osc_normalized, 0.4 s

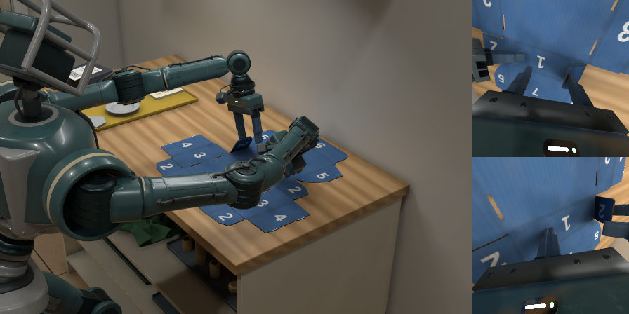R 625 -63 16, 1 57 -82, 1 82 57, 0. L 624 38 76, -1 -27 -96, 2 96 -27, 71. Base. Camera -378 -1295 964, 51 71 -50, 81 -58 0

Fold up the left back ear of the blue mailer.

[0.000, 0.000, 0.000, 0.000, 0.000, 0.000, 1.00, -0.001, -0.086, -0.196, -0.268, 0.011, -0.003, -0.05, 0.000, 0.000, 0.000]
